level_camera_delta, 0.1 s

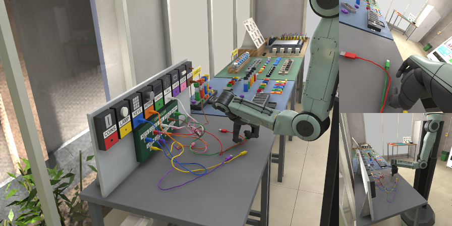R 291 676 1307, -2 100 5, 90 0 45, 19, tips 22 30 129, 23 83 130, 8 52 90, -13 48 79. Base. Camera 1550, -3 36 93, 100 8 0

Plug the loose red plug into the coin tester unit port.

R500499500500500500501t500500500i500500500m500500500r500501500 B500500500
